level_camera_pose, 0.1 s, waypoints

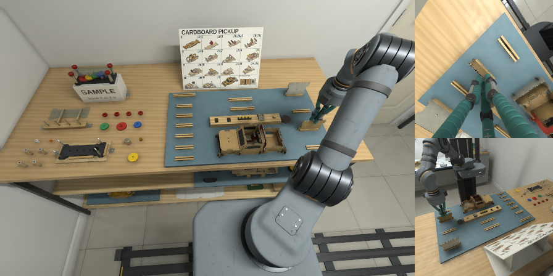R 481 684 544, 0 100 0, 6 0 -100, 9. Base. Camera 776, 0 84 54, 100 0 0
R620671386500600500506500400009 B500500500

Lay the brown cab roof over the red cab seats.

R620668386500600500506500400007
